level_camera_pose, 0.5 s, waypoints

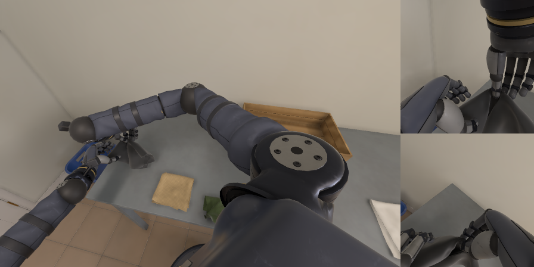R -302 491 415, 2 99 10, 16 -11 98, 0, tips 16 39 125, 21 54 126, 3 52 127, -13 47 121, -28 49 109. L -354 530 378, 36 67 65, 65 31 -69, 43, tips 15 -18 124, 21 -77 125, 4 -77 125, -12 -78 122, -27 -80 109. Base. Head -50 48. Camera 715, 0 74 67, 100 0 0
R424623354502599510516489598000t500500500i500500500m500500500r500500500l500500500 L411633345536567565565531431043t500500500i500500500m500500500r500500500l500500500 B500500500 E500500

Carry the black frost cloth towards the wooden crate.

Rt502526489i499485494m501491496 L411632344536567565565531431031t500493500i500506500m500505500r500506500l500505500
